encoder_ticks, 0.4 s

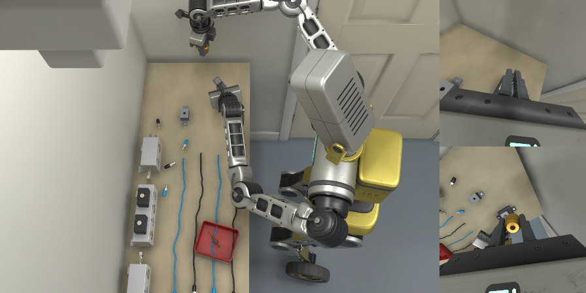R joints -54 140 44 67 -57 83 -159, 531 -353 236, -1 0 -100, -13 -99 0, 29. L joints 55 -14 -71 67 -143 44 13, 466 -292 102, 37 -74 -56, -89 -45 0, 6. Torso joints 391. Base. Camera 210 546 1559, 13 -38 -92, -98 -21 -5
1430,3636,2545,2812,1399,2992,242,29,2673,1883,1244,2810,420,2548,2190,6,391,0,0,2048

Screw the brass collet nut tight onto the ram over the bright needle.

1431,3636,2545,2812,1399,2993,242,1,2673,1882,1243,2808,421,2549,2190,35,391,0,0,2048
